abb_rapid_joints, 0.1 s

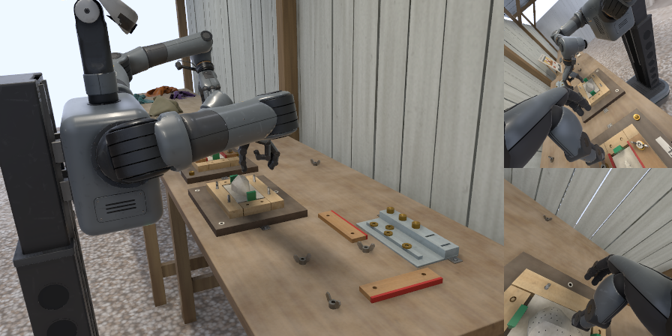R joints 96 12 -84 101 59 -97 118, 462 191 122, 1 -2 -100, 99 -17 2, 64, tips 17 6 124, 27 86 125, 6 86 125, -13 40 67. L joints 63 108 -58 76 143 -104 -95, 416 539 242, 0 0 -100, 0 100 0, 71, tips 16 -3 123, 27 -90 125, 6 -90 125, -13 -40 66. Torso joints 610. Base. Camera 23 -981 542, 32 89 -32, 93 -36 -6
T_ROB_R: MoveAbsJ [95.9,12.3,-83.5,100.9,58.7,-96.8,117.9], vmax, fine, tool0;
T_ROB_R: g_MoveTo 64.3;
T_ROB_R: Set_thumb [16.9,5.7,123.9];
T_ROB_R: Set_index [27.2,86.5,124.9];
T_ROB_R: Set_middle [5.6,86.4,124.6];
T_ROB_R: Set_ring [-13.1,40.3,66.7];
T_ROB_L: MoveAbsJ [63.2,108.0,-58.5,76.4,143.5,-104.1,-94.6], vmax, fine, tool0;
T_ROB_L: g_MoveTo 70.7;
T_ROB_L: Set_thumb [16.5,-3.0,123.4];
T_ROB_L: Set_index [27.5,-89.9,125.1];
T_ROB_L: Set_middle [5.6,-90.5,124.7];
T_ROB_L: Set_ring [-13.1,-39.9,66.4];
Set_torso [610.0];
Set_base [0.0,0.0,0.0];

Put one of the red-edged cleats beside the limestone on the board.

T_ROB_R: MoveAbsJ [93.3,21.3,-84.9,106.4,56.4,-92.9,113.5], vmax, fine, tool0;
T_ROB_R: g_MoveTo 61.0;
T_ROB_R: Set_thumb [16.9,6.7,123.9];
T_ROB_R: Set_index [27.3,86.3,124.9];
T_ROB_R: Set_middle [5.6,85.5,124.6];
T_ROB_R: Set_ring [-13.1,39.3,66.7];
T_ROB_L: MoveAbsJ [63.2,108.0,-58.9,76.6,143.5,-103.6,-94.9], vmax, fine, tool0;
T_ROB_L: g_MoveTo 71.1;
T_ROB_L: Set_thumb [16.4,-3.0,123.4];
T_ROB_L: Set_index [27.7,-89.7,125.1];
T_ROB_L: Set_middle [5.6,-89.9,125.1];
T_ROB_L: Set_ring [-13.3,-40.3,66.0];
Set_torso [612.7];
